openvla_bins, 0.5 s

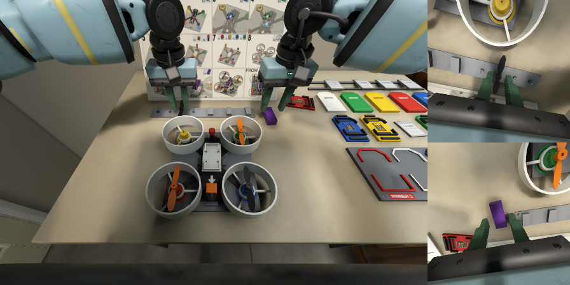R 163 -100 426, -1 62 79, -100 5 -5, 40. L -98 -110 448, 0 62 79, -100 1 -1, 24. Base. Head 0 52. Camera 317, 0 -62 -79

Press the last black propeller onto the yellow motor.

128 128 128 128 128 128 92 128 131 131 128 127 127 55 128 128 128 128 128
